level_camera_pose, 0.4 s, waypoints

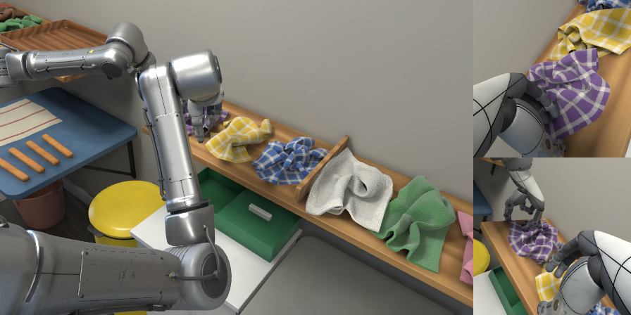R -47 466 725, 1 100 9, 13 -9 99, 45, tips 14 20 134, 25 81 135, 7 81 135, -11 43 71. L -150 540 915, -3 100 -1, -93 -3 -36, 33, tips 15 -26 134, 25 -75 135, 7 -75 135, -11 -43 72. Base. Camera 1637, 4 60 80, 100 -7 0
R488616431501600509513491599045t500500500i500500500m500500500r500500500 L462635479497600499407497464033t500500500i500500500m500500500r500500500 B500500500

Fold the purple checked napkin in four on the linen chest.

R488617431501600509513491599044t500501501r500501499 L462636479497600499407497464031t500498500i500500501m500501501
